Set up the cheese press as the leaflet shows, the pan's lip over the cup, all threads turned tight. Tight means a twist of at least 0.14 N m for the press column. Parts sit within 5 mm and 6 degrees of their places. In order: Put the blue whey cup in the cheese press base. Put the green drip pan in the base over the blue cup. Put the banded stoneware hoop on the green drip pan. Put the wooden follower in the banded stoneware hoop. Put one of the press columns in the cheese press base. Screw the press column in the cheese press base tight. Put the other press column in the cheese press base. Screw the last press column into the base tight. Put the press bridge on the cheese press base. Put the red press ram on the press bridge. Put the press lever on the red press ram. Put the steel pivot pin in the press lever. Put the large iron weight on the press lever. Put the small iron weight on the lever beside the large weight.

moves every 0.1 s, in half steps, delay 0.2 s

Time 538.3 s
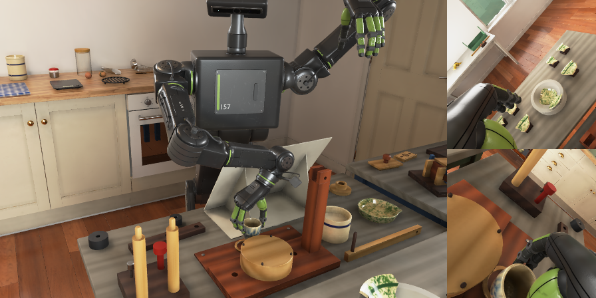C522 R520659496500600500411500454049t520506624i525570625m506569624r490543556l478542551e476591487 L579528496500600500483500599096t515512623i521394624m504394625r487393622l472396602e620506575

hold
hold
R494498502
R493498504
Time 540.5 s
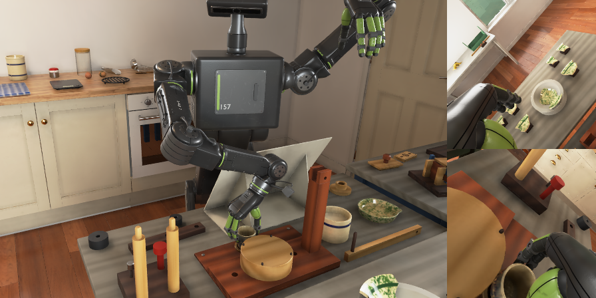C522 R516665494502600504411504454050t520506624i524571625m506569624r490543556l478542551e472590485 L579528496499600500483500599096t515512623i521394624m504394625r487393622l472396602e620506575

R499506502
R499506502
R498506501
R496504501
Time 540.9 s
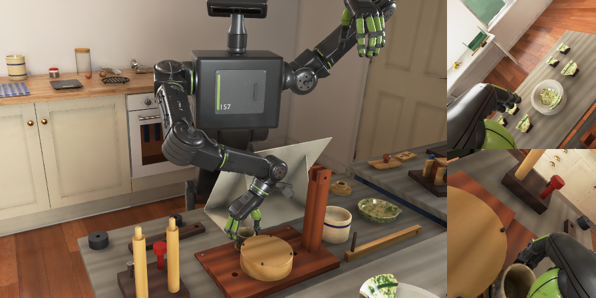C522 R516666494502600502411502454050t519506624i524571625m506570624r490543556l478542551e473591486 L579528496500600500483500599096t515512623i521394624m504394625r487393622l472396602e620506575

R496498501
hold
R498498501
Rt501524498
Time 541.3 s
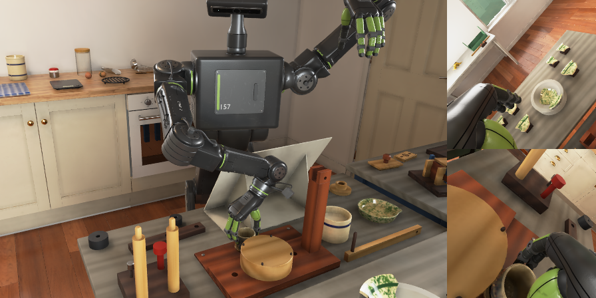C522 R516666494502600502411503454050t519506624i524571625m506570624r490543556l478542551e473591486 L579528496500600500483500599096t515512623i521394624m504394625r487393622l472396602e620506575

hold
hold
hold
Li501500500r500505501
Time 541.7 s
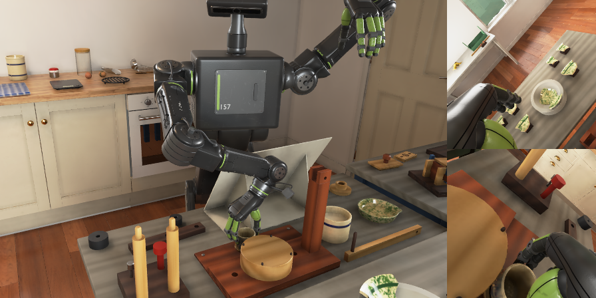C522 R516666494502600502411503454050t519506624i524571625m506570624r490543556l478542551e473591486 L579528496500600500483500599096t515512623i521394624m504394625r487393622l472396602e620506575

Lm501500500r500528499l501515506
Li502500500m502500500r501560478l505546502
Lr502558452l507563477
Lr504532448l506546454
Lr502507468l503517460
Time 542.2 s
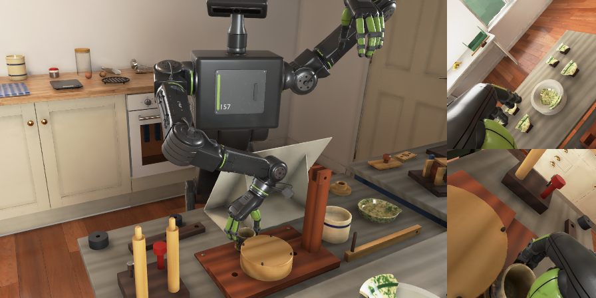C522 R516666494502600502411502454050t520506624i524571625m506570624r490543556l478542551e473590486 L579528496500600500483500599096t515512623i523395624m505394625r486442610l474430608e620506575

Lr500500489l501501482
Ll500498495
Lr500500499l500499497
L501500504499500498500l500499497
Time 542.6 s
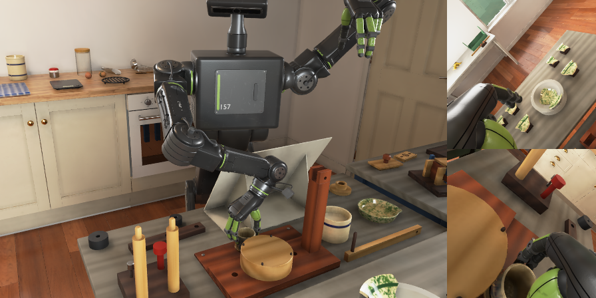C522 R516666494502600502411502454050t520506624i524571625m506570624r490543556l478542551e473590486 L579528496500600500483500599096t515512623i523394624m506394625r490460567l478462564e620506575

L511502507501502496500
L522506512504502493500l501500499e502502514
L534510515505502490500e501502523
L542514521507504488500e504506526
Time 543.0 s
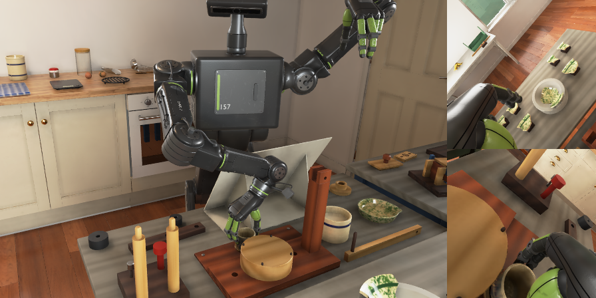C522 R516666494502600502411503454050t520506624i524571625m506570624r490543556l478542551e473590486 L581529496502600500484500599096t515512623i523394624m506394625r490460566l478461560e621507576

L552518526510508484500e507510529
L559522530512508484500e509512535
L565528535514510483500e510514539
L567532542516512483500e510518541
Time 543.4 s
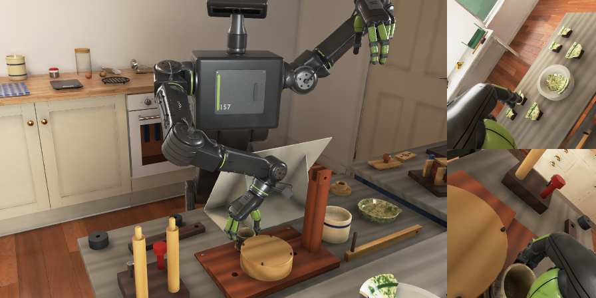C522 R516666494502600502411502454050t520506624i524571625m506570624r490543556l478542551e473591486 L592533501512599507488495599096t515512623i523394624m506394625r490460566l479461560e622508582

L569536548518516484500e511522543
L568542552521518485500e512526545
L565548555522520489500e511530543
L561554555522524491500e513534542
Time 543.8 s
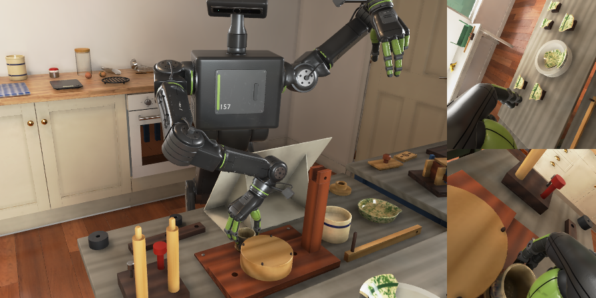C522 R516666494502600502411502454050t520506624i524571625m506570624r490543556l478542551e473590486 L609541511524596517497483599096t515512623i523394624m506394625r490460566l479461560e624512591

L554558554523530493500e514538540
L546560555524532497500e513540536
L537564553523534499500e514544531
L530564549521538502500e513544528
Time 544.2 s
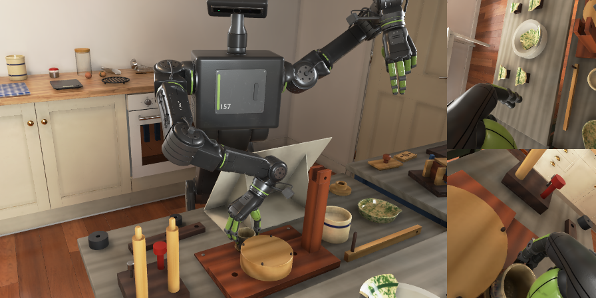C522 R516666494502600502411502454050t520506624i524571625m506570624r490543556l478542551e473590486 L622554523533590527516466593096t515512623i523394624m506394625r490460566l479461560e627520601

L520564544520540504500e513542523
L512564538519540507500e514542519
L506560534517540507500e513542515
L501556529513540509500e512542511
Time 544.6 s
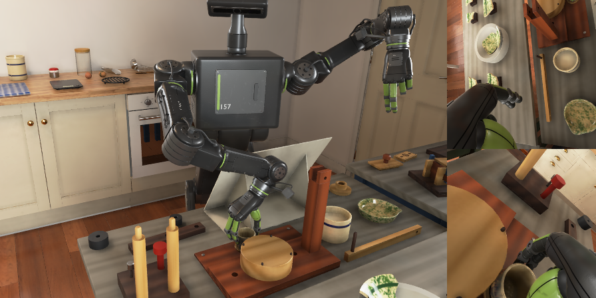C522 R516666494502600502411503454050t520506624i524571625m506570624r490543556l478542551e473590486 L629569533539587530542454578096t515512623i523394624m506394625r490460566l479461560e630530607

L495550525511540507500e511538507
L491546519509536508500e509532501
L490540516509532508500e507526504
L489532512506528506500e507524502
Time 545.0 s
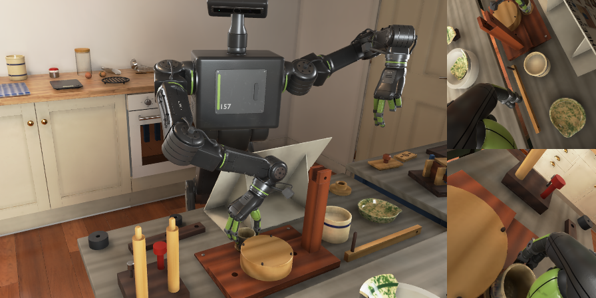C522 R516666494502600502411502454050t520506624i524571625m506570624r490543556l478542551e473590486 L629581539543587526566451557096t515512623i523394624m506394625r490460566l479461560e633539610

L488524510504524505500e505520503
L490518507502518506500e504516499
L493512504501512504500e502508499
L495504504501506502500e501506498
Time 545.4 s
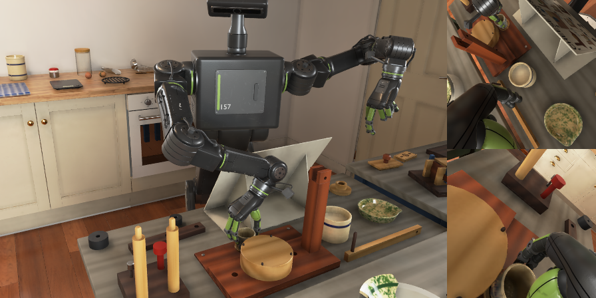C522 R516666494502600502411503454050t520506624i524571625m506570624r490543556l478542551e473590486 L627589541543588520578452540096t515512623i523394624m506394625r490460566l479461560e634544610

Le500502500
hold
hold
hold
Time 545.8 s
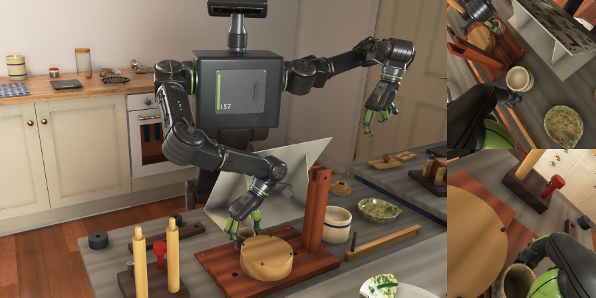C522 R516666494502600502411502454050t520506624i524571625m506570624r490543556l478542551e473590486 L627590541543588519581453536096t515512623i523394624m506394625r490460566l479461560e635546610

hold
hold
L497496503
hold
Rt499524498i499493499m500488496
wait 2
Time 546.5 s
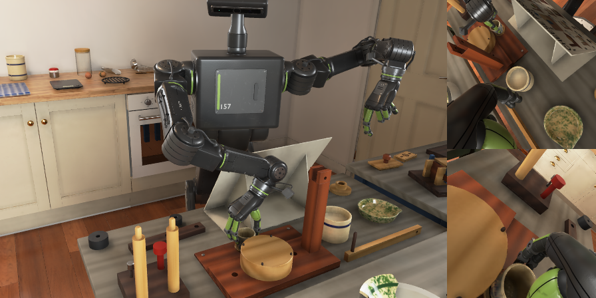C522 R516666494502600502411502454050t520506624i524571625m506570624r490543556l478542551e473590486 L627590541543588519581453537096t515512623i523394624m506394625r490460566l479461560e635546611

hold
Le506520498
Le512538490
Le512538490
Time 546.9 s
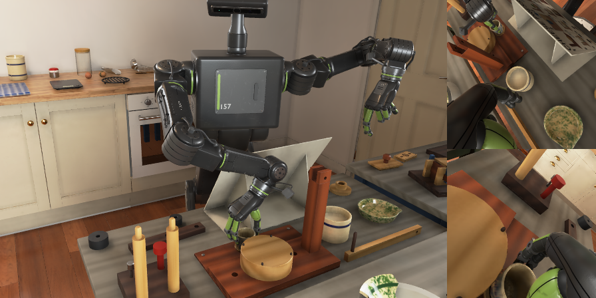C522 R516666494502600502411502454050t520506624i525571626m506570624r490543556l478542551e473590486 L627590541543588519580453537096t515512623i523394624m506394625r490460566l479461560e635546611

Le510534491
L497498503e507530489
Le506526492
Le506526492
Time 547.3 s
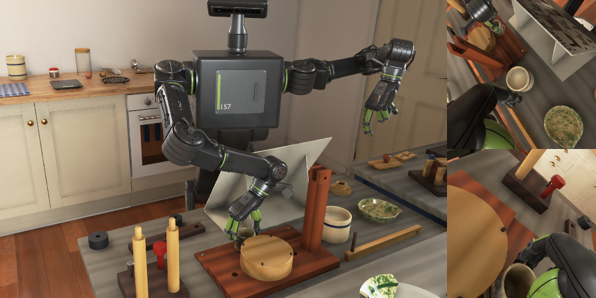C522 R516666494502600502411502454050t520506624i525571626m506570624r490543556l478542551e473590486 L627590541543588519581453536096t515512623i523394624m506394625r490460566l479461560e638555608

Le505524490
hold
hold
hold
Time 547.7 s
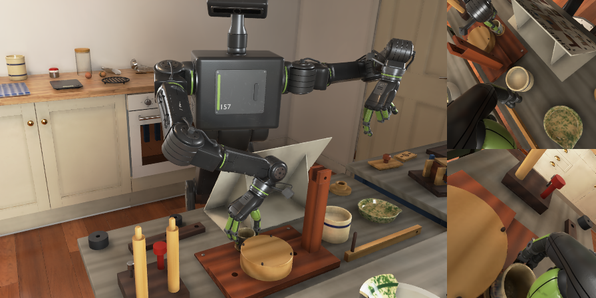C522 R516666494502600502411502454050t520506624i525571626m506570624r490543556l478542551e473591486 L627590541543588519581453536096t515512623i523394624m506394625r490460566l479461560e638559607

Rt499512500i500496499m500494498 L496510501t500489501i500515501m500512500
Rt500501500i500500501m500499500 L496526501
Rt500498500i500502500m500502500 L499548502t500486501i501512500m500512500
Rt500496500i500504500m500504500 L499568502t500488500i501511500m500512500
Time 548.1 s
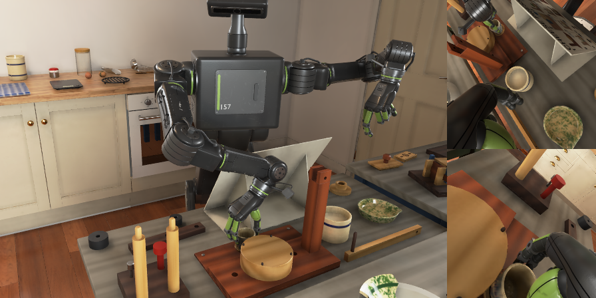C522 R516666494502600502411502454051t520505625i525572626m506571624r490543556l478542551e473591486 L627593541543588519581453536083t515504624i523407626m506403625r490460566l479461560e638559608

R499492502t499491500i500517499m500516500r500499502l500499501 L496586501t500488500i500512500m500512500
R496480501t497491500i499518500m500519501r500496503l501497503 L496600501t500488500i500512500m500512500
R488464495t497499500i499513500m500513501r500499505l500498504e496462487 L497606503t500489500i500512500m500512500
R477452492t497506500i499504500r500499504l501498506e490446482 L497606503t500490500i500512500m500512500
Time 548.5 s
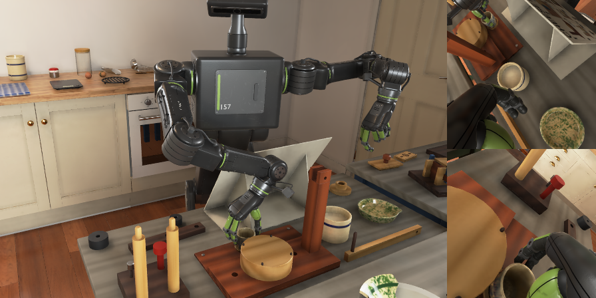C522 R516665494502600502411502454069t519498625i525583626m506581625r490542557l478542551e473590486 L627609541543588520580453536058t515491624i524419626m506416625r490460566l479461560e637558611

R455442484t498507500r500501505e462440478 L496604501498500501500t500491500i500506500m500512500
R437434478r500499505l501500504e445424477 L496604501t500490500i500506500m500505500
R420430470l500500502e430414482 L496604501t500497500m500505500
R410430467r500500502l500500502e419402489 L496600501t500496500
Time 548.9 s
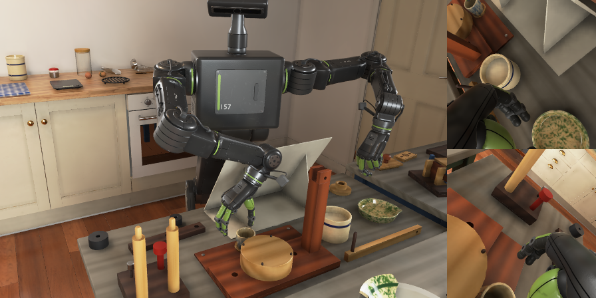C522 R507652491502600502411503454073t516503625i524590626m506590625r490541564l479539558e465575481 L627636542543588520580453536030t515477625i524432626m506431625r490460566l479461560e638557607

R406432466r500500501e413408502 L496586501t500497499i500502499m500503499l500500499
R406432466e402428513 L496570501t501490497i499505498m500505498r500500498l500500498
R408432465501496502500 L498548501t500498500i500499500m501500500r500500499l500501500
R410434467501488502500 L499526502501500502500i500498501
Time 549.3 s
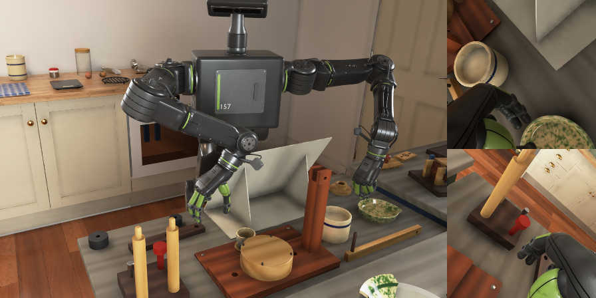C522 R488637483502600502411503454072t515503625i524590626m506590625r490540566l479539560e444556481 L626656542543588520580453536020t515471624i524436625m506435625r490460566l479460559e642560598

R413436470501476502500 L499510502m500498501r500500501l500500501
R418440471499462502500
R422444472498450501500
R423446473501444502500e376492594
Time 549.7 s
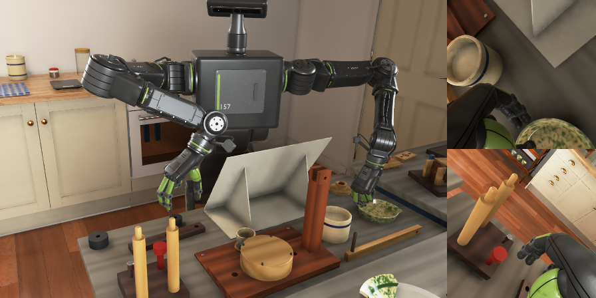C522 R469623476501600502421503438072t515503625i524590626m506590625r490540566l479539560e419546491 L626661542542588520581453536022t515472624i524434626m506434625r490460566l479461560e642561596

R423446475501440502500
R423448475499440502500
R425448475498440501500 L498496501
R426448477500438500500
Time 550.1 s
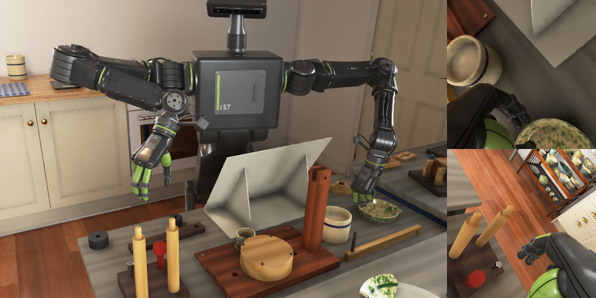C522 R455613471501600502451502413072t515503625i524590626m506590625r490540566l479539560e399545508 L626661542542588520581453536022t515472624i524434626m506434625r490460566l479461560e642562596

R426448477500438500500
R428448476500438500500
R435454478501444502500
R444460480501452502500
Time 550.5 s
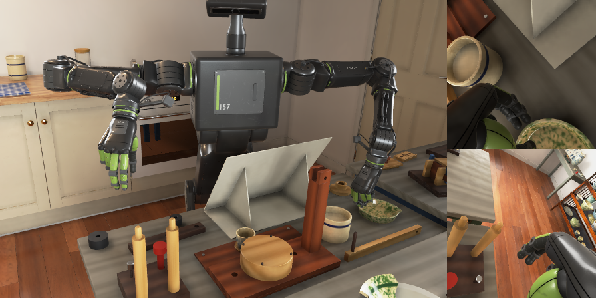C522 R440602465501600501495501400072t515503625i524590626m506590625r490540566l479539560e382558534 L626660542542588520581453536022t515472624i524434626m506434625r490460566l479461560e642562596

R458470486500464500500
R474480491498476501500
R488490495498488501500
hold
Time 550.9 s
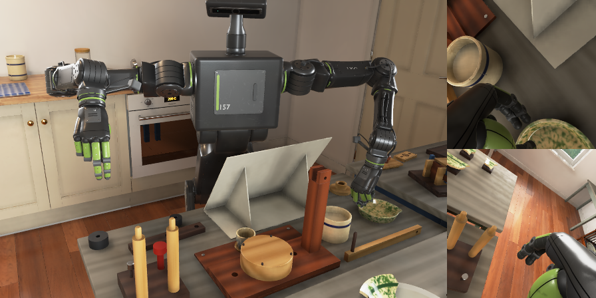C522 R428594460500600500528500404072t515503625i524590626m506590625r490540566l479539560e379564543 L626660542542588520581453536022t515472624i524434626m506434625r490460566l479461560e642562596

hold
R501500502
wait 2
R501500502 L500500500
R502500501 L502500499
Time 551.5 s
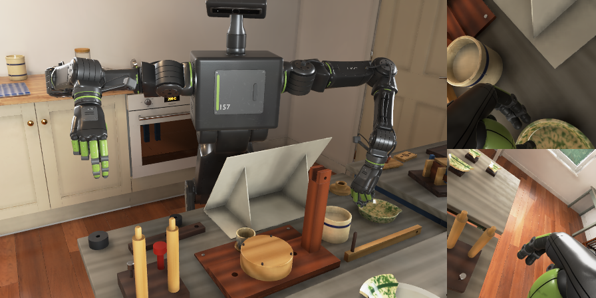C522 R428593460500600500530500404072t515503625i524590626m506590625r490540566l479539560e379564544 L626660542542588520581453536022t515472624i524434626m506434625r490460566l479461560e642562596

hold
hold
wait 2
Re500498500 Le498506507
hold
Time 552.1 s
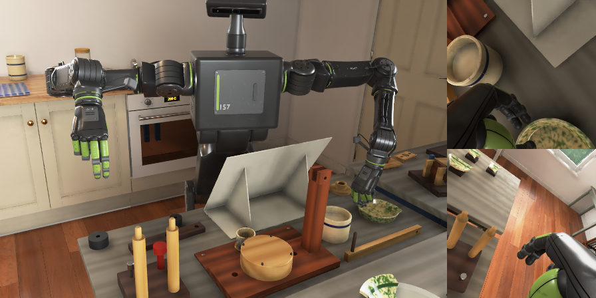C522 R428593460500600500530500404072t515503625i524590626m506590625r490540566l479539560e379564543 L626660542542588520581453536022t515472624i524434626m506434625r490460566l479461560e642562596

Re500498500 Le497512509
hold
Re500498500 Le497514509
hold
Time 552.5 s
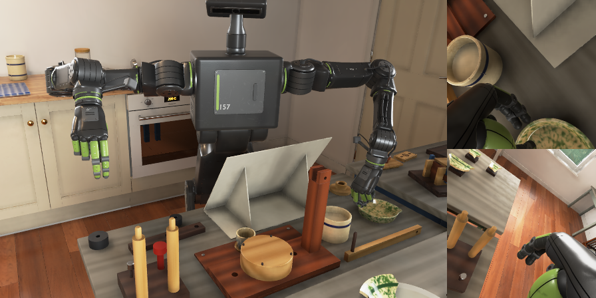C522 R428593460500600500529500404072t515503625i524590626m506590625r490540566l479539560e379564544 L627660542542588520581453536022t515472624i524434626m506434625r490460566l479461560e642563597

Le495514510
Le494518514
hold
hold
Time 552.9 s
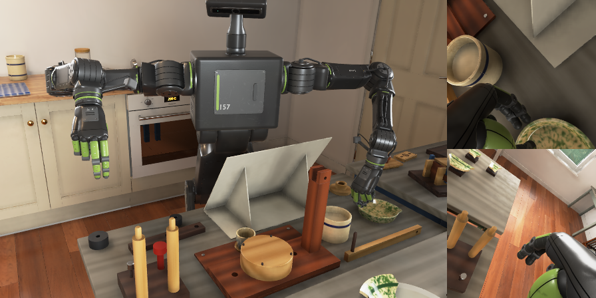C522 R428593460500600500529500404072t515503625i524590626m506590625r490540566l479539560e379564544 L627660542543588520581453536022t515472624i524434626m506434625r490460566l479461560e641567600

hold
L499500498
hold
hold
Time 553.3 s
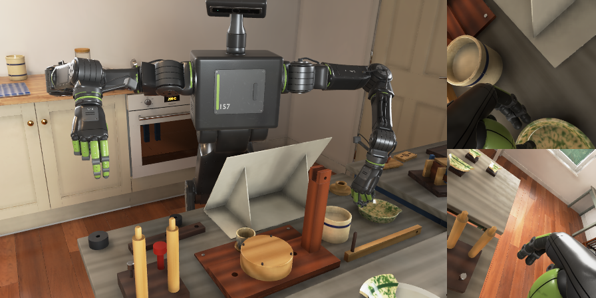C522 R428593460500600500530500404072t515503625i524590626m506590625r490540566l479539560e379564544 L627660541543588520581453536022t515472624i524434626m506434625r490460566l479461560e641568600

L496506499
L491516499498500499500
L491528497
L493536496500502500500
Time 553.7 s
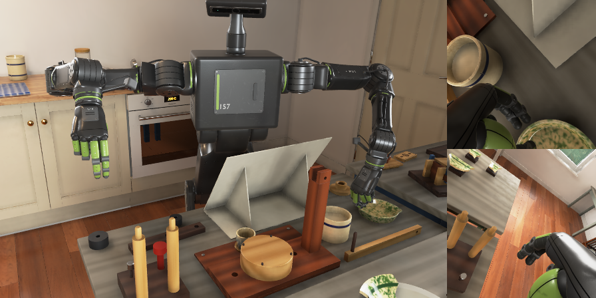C522 R428593460500600500529500404072t515503625i524590626m506590625r490540566l479539560e379564544 L626662541543588520581453536022t515472624i524434626m506434625r490460566l479461560e641567599

L500538500500502500500
L507536504
L510526505
L507516504
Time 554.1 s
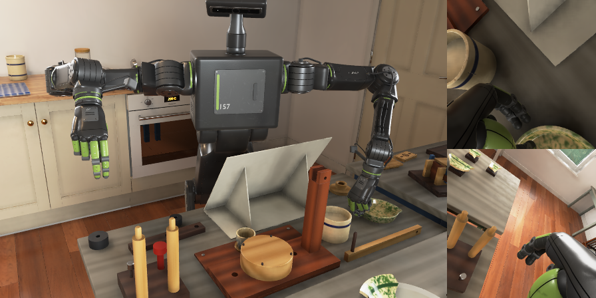C522 R428593460500600500529500404072t515503625i524590626m506590625r490540566l479539560e379564544 L625670541544588519581452535022t515472624i524434626m506434625r490460566l479461560e643567592

L502506501
L501502502
hold
hold
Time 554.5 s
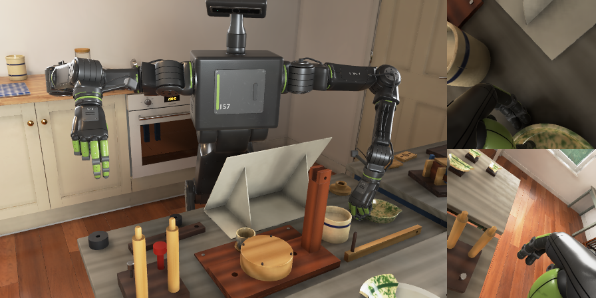C522 R428593460500600500529500404072t515503625i524590626m506590625r490540566l479539560e379564544 L627673541543588519581453536022t515472624i524434626m506434625r490460566l479461560e643567589

Lt500494500i500506500m500505500
hold
Lt500495500i500506500m500505500
Lt500495500i500506500m500505500
Lt500496500i500506500m500505500
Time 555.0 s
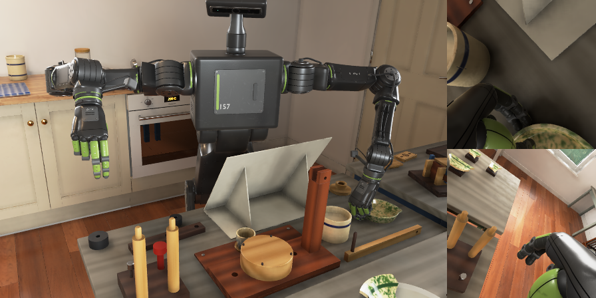C522 R428593460500600500529500404072t515503625i524590626m506590625r490540566l479539560e379564544 L627673541544588519581453535014t515468624i524439626m506438625r490460566l479461560e643567589

Lt500496500i500506500m500505500
Lt500495500i500502499m500505500
Lt500499500m500506500
Lt500495498i499505498m500502498
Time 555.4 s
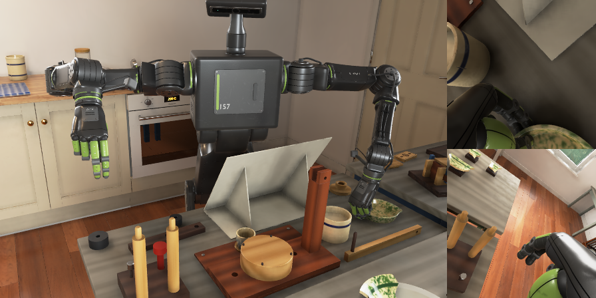C522 R428593460500600500529500404072t515503625i524590626m506590625r490540566l479539560e379564544 L627673541543588519581453536004t515463625i524444626m506443626r490460566l479461560e643567589

Lt501487495i498509498m500505497r500499498l500500498
Lt502478491i497512496m499508494r500500497l501500497
Lt502478491m499509495r500500497
L500496500i497512495m499509495r500500497l501499497
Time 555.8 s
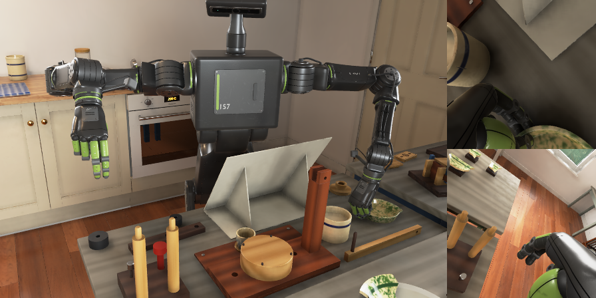C522 R428593460500600500529500404072t515503625i524590626m506590625r490540566l479539560e379564544 L627673541544588519581453536001t515463624i524446626m506445625r490460566l479461559e644567589

L500488500t503478491r500500497
L498476499r500500497l500500498
L492456494499496498500r500500497l500500498
L485436484501490498500e498494521
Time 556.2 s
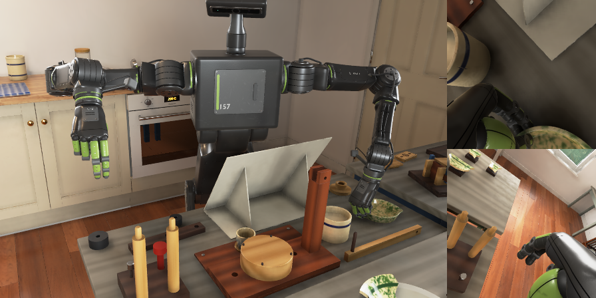C522 R428593460500600500529500404072t515503625i524590626m506590625r490540566l479539560e379564544 L627672541543588519581453536000t515462624i523447626m506446625r490460561l479460555e643567591

L472420471501482498500t503478491m500508496r500499497l500499498e500492508
L459410460503476497500
L450406453503470497500
L448404445503468497500r499499499l500499498
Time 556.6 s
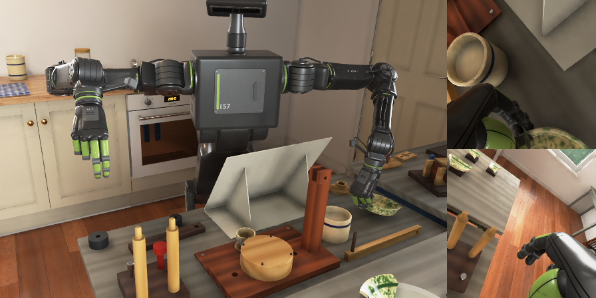C522 R428593460500600500529500404072t515503625i524590626m506590625r490540566l479539560e379564544 L622657537542588523576452543001t515463625i523447625m506446625r490459558l479459553e643566594

L445404444503466497500
L445404444503466497500
L446406446503466497500r500499499
L446406446503464497500
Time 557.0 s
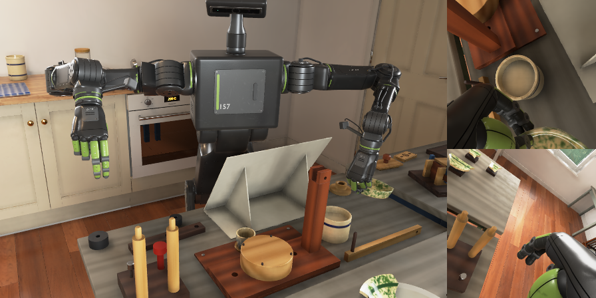C522 R428593460500600500529500404072t515503625i524590626m506590625r490540566l479539560e379564544 L610636525536587534563450560001t515463625i523448625m507446625r490458557l478458551e644564583

L446404446505464496500e496464411
L445404444506466498500e488458405
L445406444504464499500e481454410
L443410444504464499500e473450412
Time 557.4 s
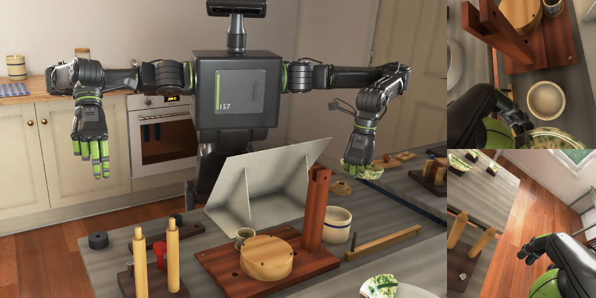C522 R428593460500600500529500404072t515503625i524590626m506590625r490540566l479539560e379564544 L599618514528585544546448572001t515463625i523448625m507446625r490458556l478458551e644560569

L440422441504466499500e464448411
L435438436506466498500
L426456429506466498500
L420472422504466499500
